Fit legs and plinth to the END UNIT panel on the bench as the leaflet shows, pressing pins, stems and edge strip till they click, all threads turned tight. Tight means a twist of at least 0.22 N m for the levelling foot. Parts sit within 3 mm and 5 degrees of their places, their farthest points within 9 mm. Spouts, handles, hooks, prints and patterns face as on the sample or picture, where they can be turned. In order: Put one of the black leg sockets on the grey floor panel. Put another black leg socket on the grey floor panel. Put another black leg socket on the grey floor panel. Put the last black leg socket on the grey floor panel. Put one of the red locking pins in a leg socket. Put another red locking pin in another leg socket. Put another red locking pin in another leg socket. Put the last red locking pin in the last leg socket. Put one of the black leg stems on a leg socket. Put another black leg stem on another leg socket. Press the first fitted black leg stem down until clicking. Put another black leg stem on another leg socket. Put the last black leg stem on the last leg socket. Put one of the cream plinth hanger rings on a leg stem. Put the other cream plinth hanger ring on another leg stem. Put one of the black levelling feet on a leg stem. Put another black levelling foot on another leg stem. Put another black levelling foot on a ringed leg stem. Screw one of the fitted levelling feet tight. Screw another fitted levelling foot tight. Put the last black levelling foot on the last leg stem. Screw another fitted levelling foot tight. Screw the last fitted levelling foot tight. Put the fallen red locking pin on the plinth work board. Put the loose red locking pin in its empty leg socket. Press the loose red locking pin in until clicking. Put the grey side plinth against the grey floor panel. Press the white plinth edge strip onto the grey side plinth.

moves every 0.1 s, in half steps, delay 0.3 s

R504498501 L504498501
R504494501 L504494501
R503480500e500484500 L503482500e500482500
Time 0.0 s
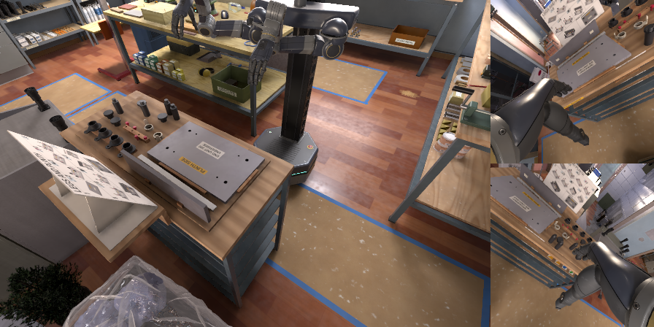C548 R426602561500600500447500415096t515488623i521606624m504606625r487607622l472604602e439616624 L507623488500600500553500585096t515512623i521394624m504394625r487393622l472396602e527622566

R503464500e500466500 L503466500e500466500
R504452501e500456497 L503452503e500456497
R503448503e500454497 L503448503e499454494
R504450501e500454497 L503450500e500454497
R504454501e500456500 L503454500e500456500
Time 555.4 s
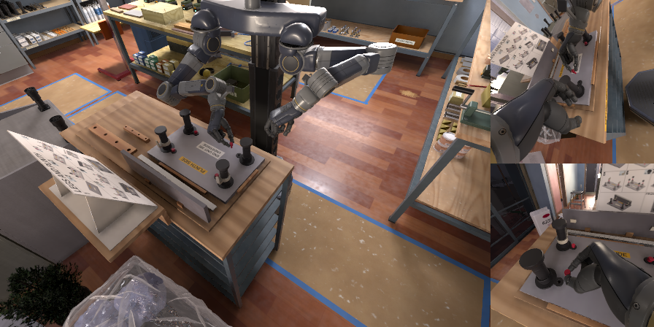C548 R478662427552577463442500419003t515534624i516558625m507545563r490543556l478542551e403651504 L525644420500600500600500497030t515476624i524431626m506431625r490460566l479461559e614596461

R513508497
R506504499
R503500500
hold
R500498503
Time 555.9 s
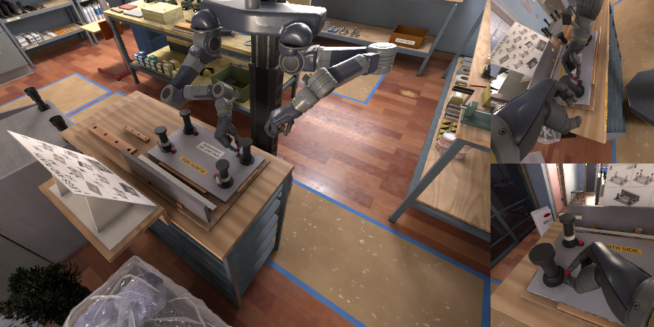C548 R484666424552577462441500419003t515534624i516558625m507545563r490543556l478542551e407653500 L525644420500600500600500497030t515476624i524431626m506431625r490460566l479461559e614596461

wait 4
R497500503
R496500505
hold
hold
hold
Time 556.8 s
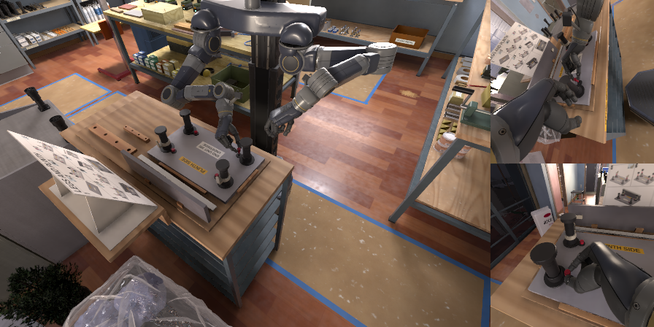C548 R485666424552577462441500419003t515534624i516558625m507545563r490543556l478542551e408653500 L525644420500600500600500497030t515476624i524431626m506431625r490460566l479461559e614596461

R500504503
R500510503
R499512502
R497510503
R499508504t502506498
R500506503
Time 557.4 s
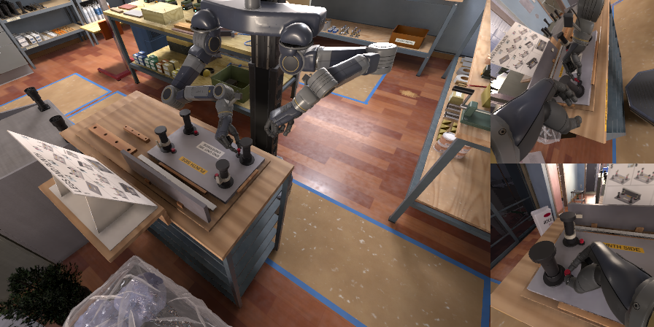C548 R485668424552576462441500419003t515534624i516558625m507545563r490543556l478542551e408654501 L525644420500600500600500497030t515476624i524431626m506431625r490460566l479461559e614596461

R499504502
R499504502
hold
hold
R500498503
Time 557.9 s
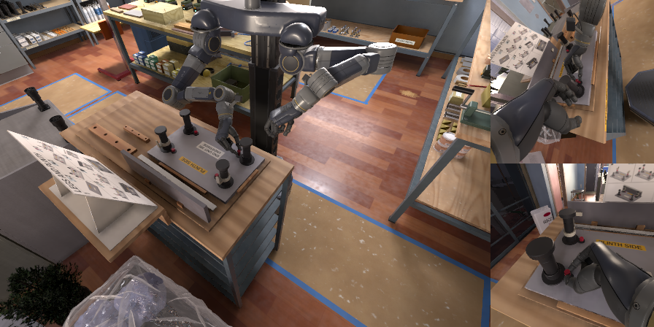C548 R484670424552576462441500419003t516534624i516558625m507545563r490543556l478542551e408655502 L525644420500600500600500497030t515476624i524431626m506431625r490460566l479461559e614596461

R500494503499500502500
R499492502496500505500t499507498i501492497
R499494502494500508500
R499496504492500509500e497494495
R499498504492500509500
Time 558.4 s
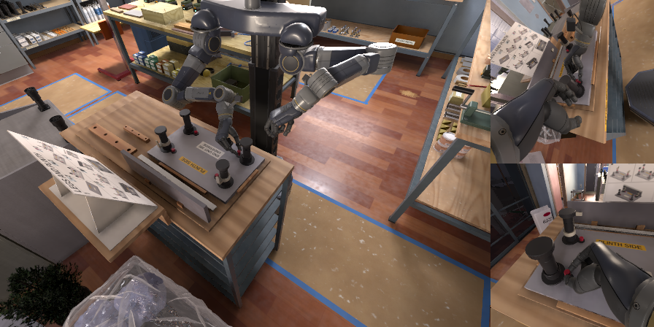C548 R484670424552577462441500419003t517534624i516558625m507545563r490543556l478542551e408655502 L525644420500600500600500497030t515476624i524431626m506431625r490460566l479461559e614596461

R500500503495500506500
R500500503497500503500
hold
R500500503497498500500
hold
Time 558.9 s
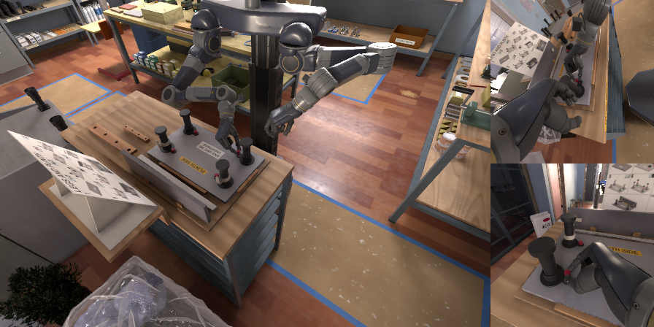C548 R484669424546578457441491420003t515534624i516557625m507545563r490543556l478542551e408654501 L525644420500600500600500497030t515476624i524431626m506431625r490460566l479461559e614596461

R497500503500500500500
hold
hold
R499502502
R499504502
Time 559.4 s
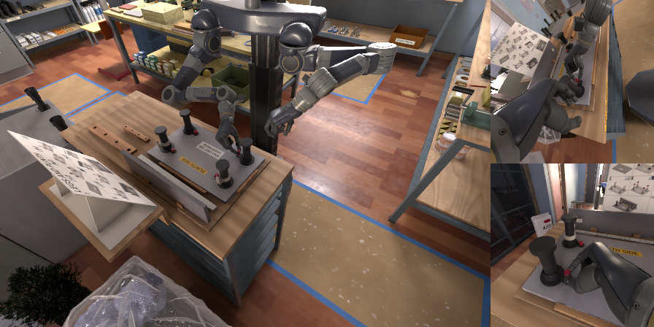C548 R484669424546578457442489419003t515534624i516557625m507545563r490543556l478542551e408654501 L525644420500600500600500497030t515476624i524431626m506431625r490460566l479461559e614596461

R500506503
R500508503
hold
hold
hold
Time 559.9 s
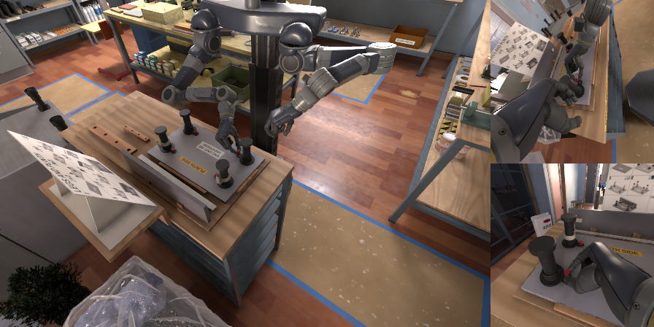C548 R484670424546578457442489419003t516533624i516557625m507545563r490543556l478542551e408654501 L525644420500600500600500497030t515476624i524431626m506431625r490460566l479461559e614596461

R500502500
R500498500
R502498504
R502500507
hold
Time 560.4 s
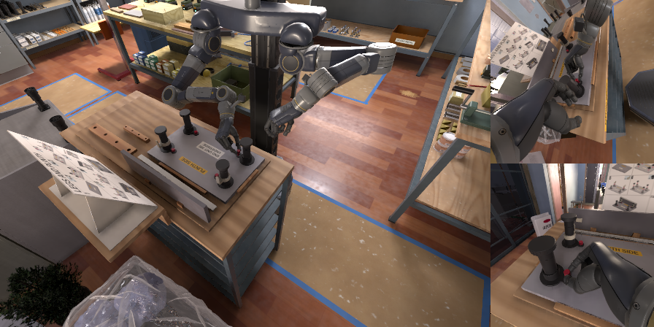C548 R484670424546578457442489419003t516533624i516557625m507545563r490543556l478542551e408654501 L525644420500600500600500497030t515476624i524431626m506431625r490460566l479461559e614596461

R502502504
R500504503
R500506503
hold
R499504502
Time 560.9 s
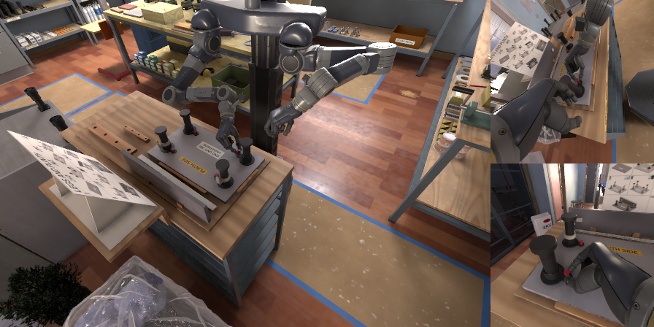C548 R484670425546578457442489419003t515533624i516557625m507545563r490543556l478542551e408655501 L525644420500600500600500497030t515476624i524431626m506431625r490460566l479461559e614596461

hold
hold
R499500502
R499496502
R499496502507500495500
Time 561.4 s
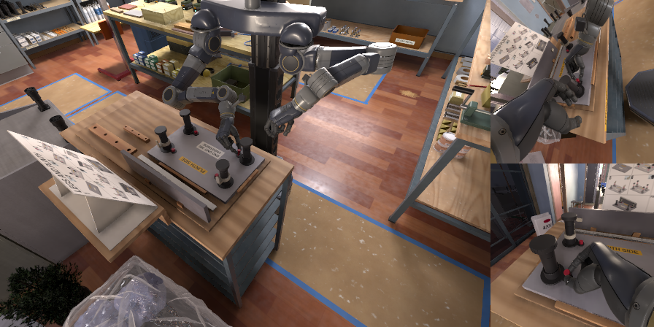C548 R484670425546577457442489419003t515533624i516557625m507545563r490543556l478542551e408655502 L525644420500600500600500497030t515476624i524431626m506431625r490460566l479461559e614596461

R497498500512500492500e496492492
R497498500513500490500
R497498500513500490500
R500498500508500494500
hold
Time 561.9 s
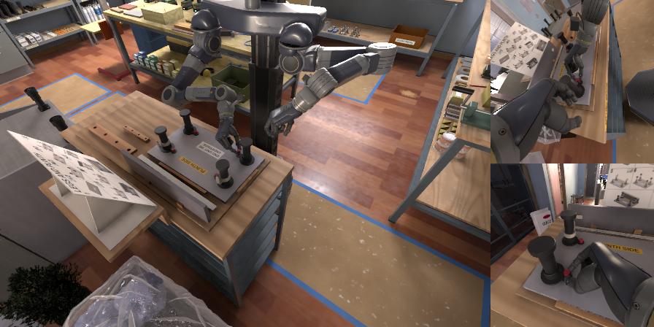C548 R484669425549578461442496419003t515533624i516557625m507545563r490543556l478542551e408654501 L525644420500600500600500497030t515476624i524431626m506431625r490460566l479461559e614596461

hold
hold
R496500502
hold
hold
R499502502
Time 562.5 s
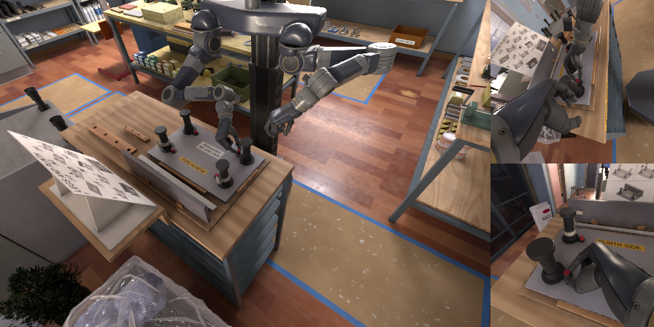C548 R484669425552578465442503419003t515533624i516557625m507545563r490543556l478542551e408654500 L525644420500600500600500497030t515476624i524431626m506431625r490460566l479461559e614596461

R499504502
R499504502
Rt501508498i501493498
hold
hold
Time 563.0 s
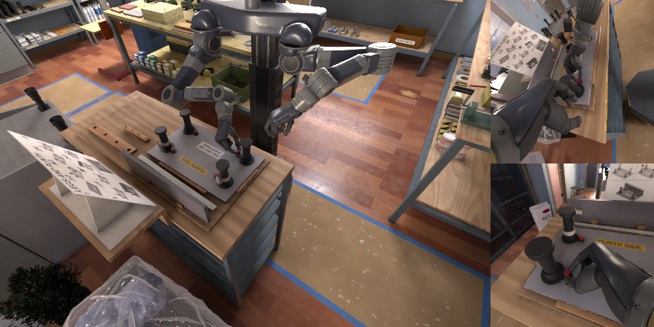C548 R484670424552578465442503419003t515533624i516557625m507545563r490543556l478542551e408654501 L525644420500600500600500497030t515476624i524431626m506431625r490460566l479461559e614596461

R500504503
R500506503
R499506504
hold
hold
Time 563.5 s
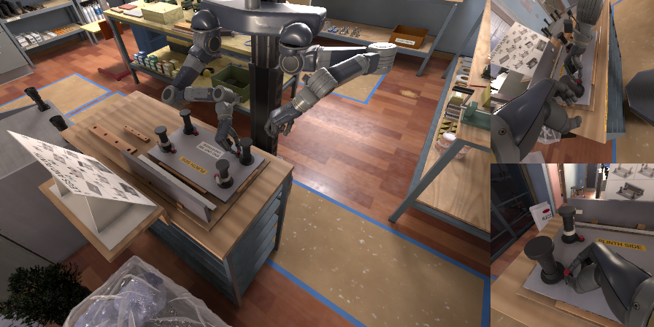C548 R484671424552578465442503419002t516534624i516557625m507545563r490543556l478542551e408654501 L525644420500600500600500497030t515476624i524431626m506431625r490460566l479461559e614596461

hold
R500506503t501511497i502489496
R500508503
R499508502t500511497i502488496
hold
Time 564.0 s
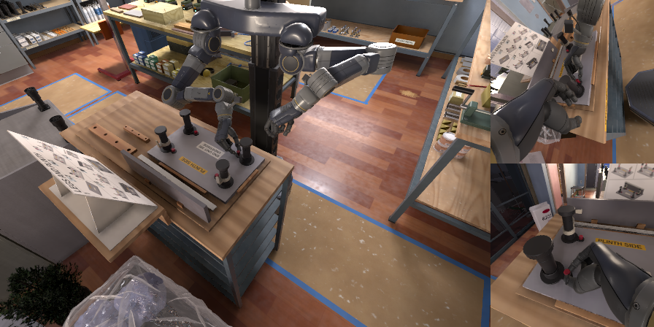C548 R484671425552578465441503419002t516534624i516557625m507545563r490543556l478542551e408654501 L525644420500600500600500497030t515476624i524431626m506431625r490460566l479461559e614596461

hold
hold
R502510501
R503514503
R502512504
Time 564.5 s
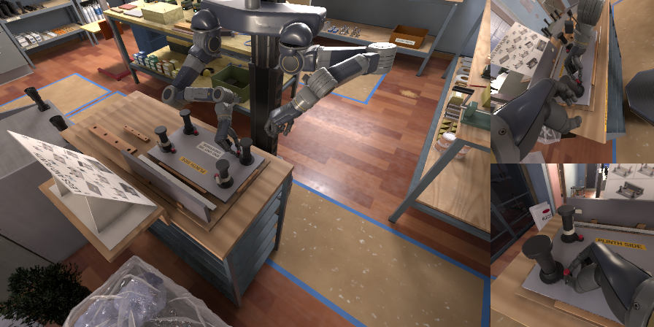C548 R484671424552578465441503419002t517534624i516556625m507545563r490543556l478542551e408655502 L525644420500600500600500497030t515476624i524431626m506431625r490460566l479461559e614596461

hold
hold
R502508504t499513496i502488495
R502510504
R502510504t498513496e498496499
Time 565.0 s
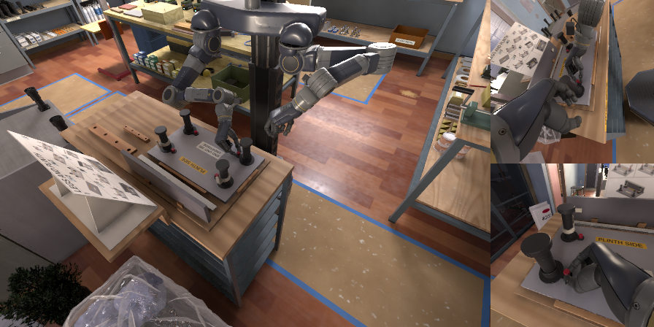C548 R484672424552578465441502419002t517534624i516556625m507545563r490543556l478542551e408655502 L525644420500600500600500497030t515476624i524431626m506431625r490460566l479461559e614596461

hold
hold
hold
R502504501
R502502501t499510497i502491497
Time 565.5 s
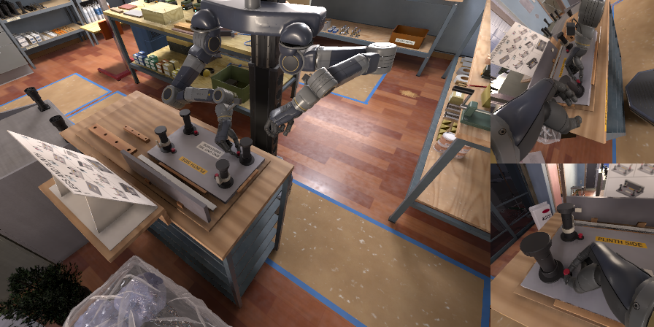C548 R484673425552578465441502419002t517534624i516556624m507545563r490543556l478542551e407655503 L525644420500600500600500497030t515476624i524431626m506431625r490460566l479461559e614596461

R500500503t500503499i501497499
Rt501499500i500501500
R502500501t500498500i499502500
Rt500497500i499503500
Rt500496500i499504500
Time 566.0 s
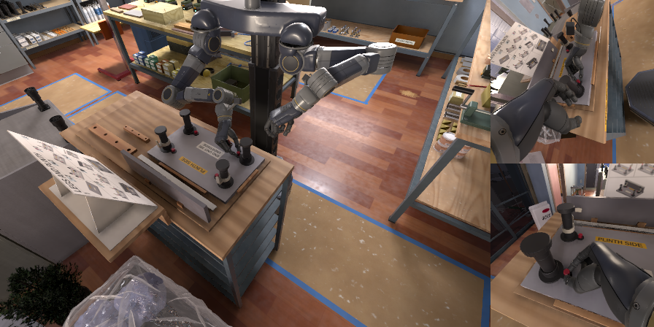C548 R483673425552578465441503419003t517533624i517557625m507545563r490543556l478542551e407654502 L525644420500600500600500497030t515476624i524431626m506431625r490460566l479461559e614596461

Rt499494500i499508500m500498503r500498504l501498502
Rm500499504r500499503l500499503
Rt499497500i500505500m499499508r500498507l501498506
R497498503t499499500r500499504l500499504
R495492506m500500503r500500504l500500503
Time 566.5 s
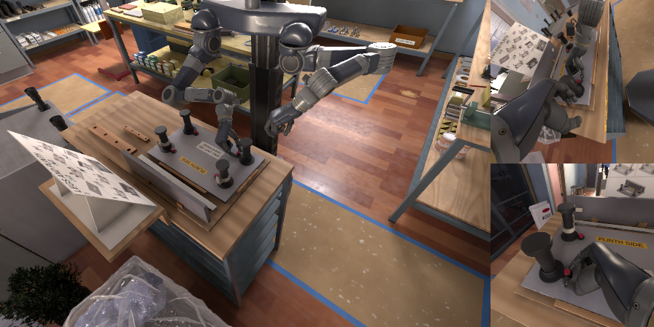C548 R484673424552578465442503419012t516527624i515564625m507544565r490542558l479541552e408654502 L525644420500600500600500497030t515476624i524431626m506431625r490460566l479461559e614596461

R492486509i499501500m500500502r500500502l500500502
R488480511m500500502r500500502
R488480511r500500502
R489484509498494506500m500500502r500500502l501500501
R492490506495490512500r500499501
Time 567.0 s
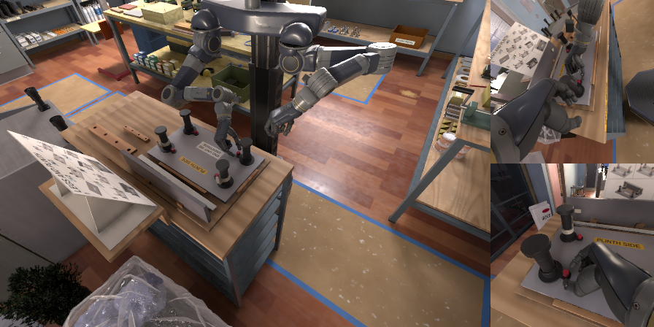C548 R483671426552578465442503419016t515525624i515568625m506543572r490541564l478540558e407654502 L525644420500600500600500497030t515476624i524431626m506431625r490460566l479461559e614596461

R494488508493484518500
R492486509489480522500e474470494
R491486511487478525500
R493484512487478525500
R493484512489478525500
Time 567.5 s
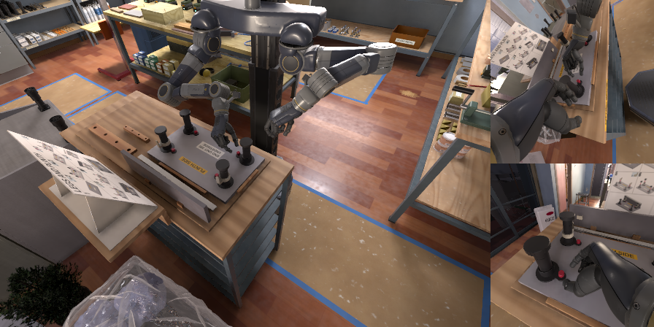C548 R480667427547582467450494414016t515525624i515569625m506543574r490540566l479539559e404651503 L525644420500600500600500497030t515476624i524431626m506431625r490460566l479461559e614596461

R493486512489476525500
R491486511487476525500e475462502
R491486511487478525500e475460502
R491486511488478524500
R491486511489480522500
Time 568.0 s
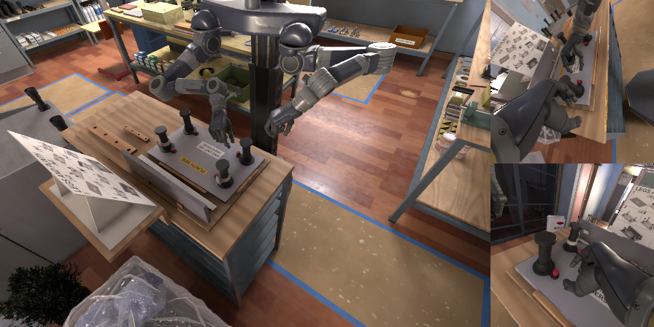C548 R477664430533588465474473407016t515525624i515569625m506543574r490540566l479539559e397642502 L525644420500600500600500497030t515476624i524431626m506431625r490460566l479461559e614596461

R495490509493486518500
R496492507495490512500
R498496506496494507500
R497496503497496503500
hold
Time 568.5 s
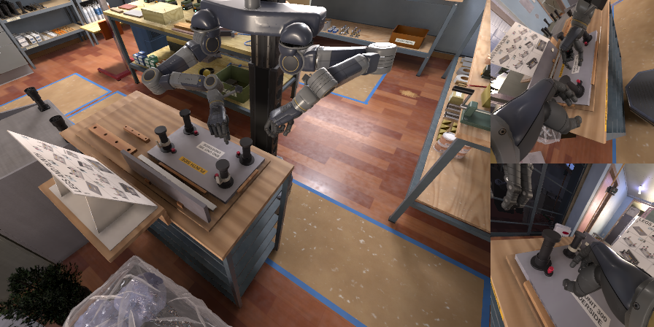C548 R475661432521590462496462408016t515525624i515569625m506543574r490540566l479539559e391633502 L525644420500600500600500497030t515476624i524431626m506431625r490460566l479461559e614596461

R500498503499498502500
hold
R500500503500500500500
hold
hold
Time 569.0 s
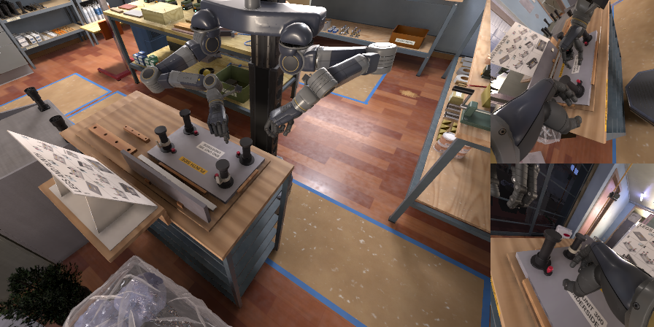C548 R475660432520590461501460408016t515525624i515569625m506543574r490540566l479539559e390631503 L525644420500600500600500497030t515476624i524431626m506431625r490460566l479461559e614596461

hold
Rt515505500i500507501m500500506r500500501
Rt539525492i500532498m498511532r499500517l500498505
Rt549544477i504557486m496553551r496527548l497506528
Rt534557461i508557477m496597529r491578546l488540544
Rt502557456i509538477m500591497r494597514l476574525
Ri508519484m502552480r496574483l482572499
Rt490516486i504505496r501524488l496543483
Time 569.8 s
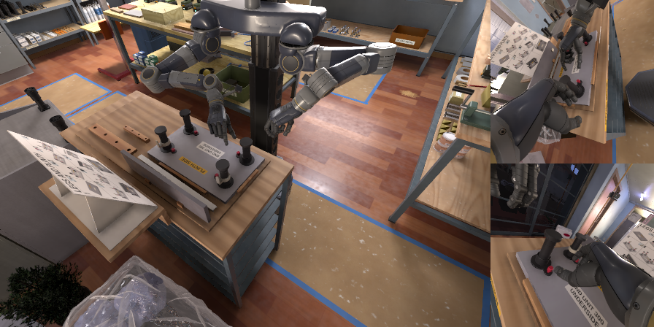C548 R475660432520590461500460408017t554547617i515602623m504556610r489542589l481539569e390631503 L525644420500600500600500497030t515476624i524431626m506431625r490460566l479461559e614596461

Rt496501500i499493507m501500500r500504497l501511492
Rt499486510i492462525m499464517r501479512l502496502
Rt491472514i491431526m500415505r504430509l506461513
Rt479460509i495426515m502408469r507408474l515429493
Rt467456496i500445501m503440453r506432450l516432464
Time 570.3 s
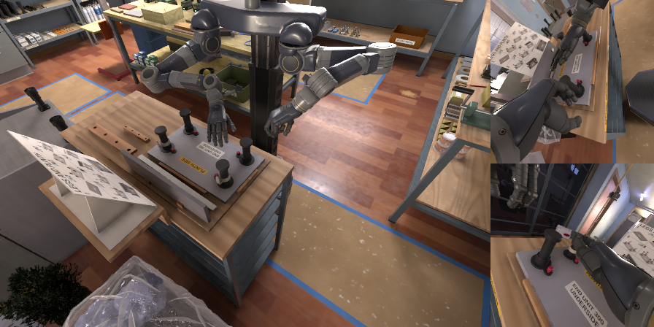C548 R475660432520590461500460408026t559602574i525639602m504647608r483637605l459617591e390631503 L525644420500600500600500497030t515476624i524431626m506431625r490460566l479461559e614596461

Rt474469494r503475456l504464456
Rt486484496i500490498l505493474
Rt494495499i500495499m500499494r500500494l504500494
Rt498498499l502501497
R508502496m500500497
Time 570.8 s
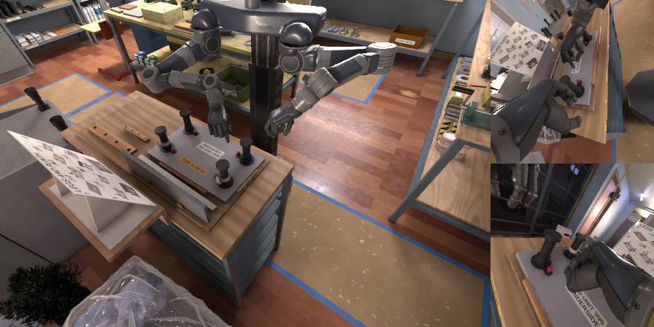C548 R475660432520590461500460408000t528550583i517553626m506544581r490540572l475538569e390631503 L525644420500600500600500497030t515476624i524431626m506431625r490460566l479461559e614596461

R520508488t499499499
R534516481e527512465
R539520478e533512460
R533520483e527514471
R519518490
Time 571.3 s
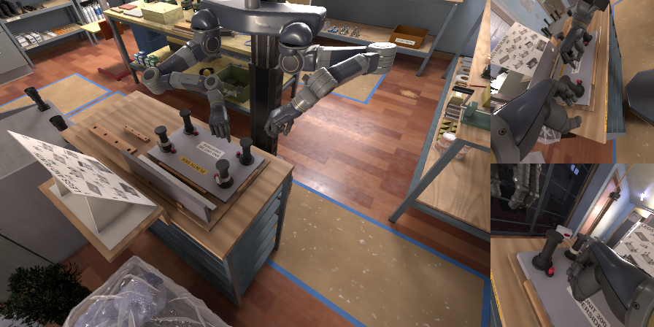C548 R477661431520590461500460408000t522545581i517548624m506543575r490540566l478539560e392632501 L525644420500600500600500497030t515476624i524431626m506431625r490460566l479461559e614596461

R509516495
R506512499
R503508500
R503504500
hold
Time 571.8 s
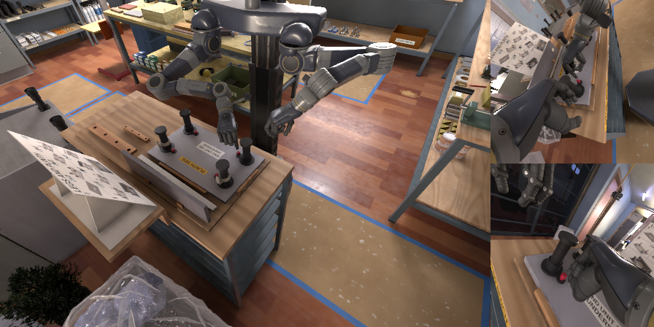C548 R484666426520590461500460408000t521544581i517548624m506543575r490540566l478539559e398636494 L525644420500600500600500497030t515476624i524431626m506431625r490460566l479461559e614596461

hold
hold
R499498502502500501500
R501498498503500505500
R503500497503500505500
R503504497503500505500
